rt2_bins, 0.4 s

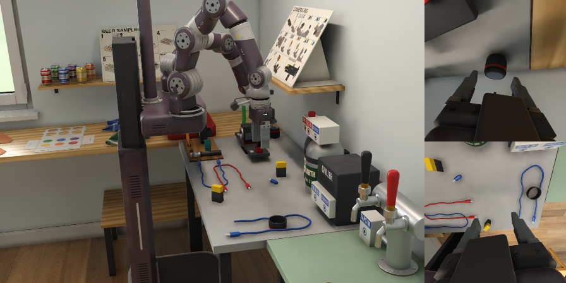R 291 -366 233, 0 0 -100, 12 -99 0, 70. L 536 353 74, 50 -29 -82, 51 86 0, 76. Base. Camera -116 -1921 766, 14 94 -31, 99 -17 -4

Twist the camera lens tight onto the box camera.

0 128 128 128 128 128 128 66 131 125 116 128 128 128 48 128 128 128
